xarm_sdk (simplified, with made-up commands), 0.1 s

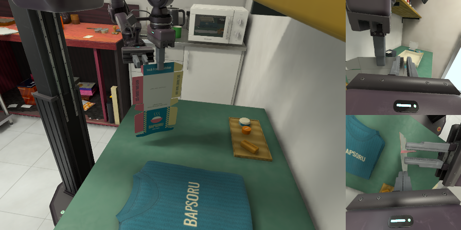R 412 10 324, 0 0 -100, -76 65 0, 0. L 361 -19 331, 64 -77 0, -77 -64 1, 16. Base. Camera 724 -603 568, -33 78 -53, 91 41 4
right.set_servo_cartesian([411.8, 9.7, 323.6, 179.9, -0.1, -130.5])
right.set_gripper_position(0)
left.set_servo_cartesian([361.5, -18.9, 330.6, 112.5, -89.4, 17.6])
left.set_gripper_position(124)
base.move(0.0, 0.0, 0.0)

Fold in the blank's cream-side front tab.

right.set_servo_cartesian([411.0, 9.6, 323.0, 179.9, -0.2, -137.0])
left.set_servo_cartesian([346.0, -1.7, 331.0, 104.1, -89.4, 26.0])
base.move(-0.1, 0.1, 0.0)
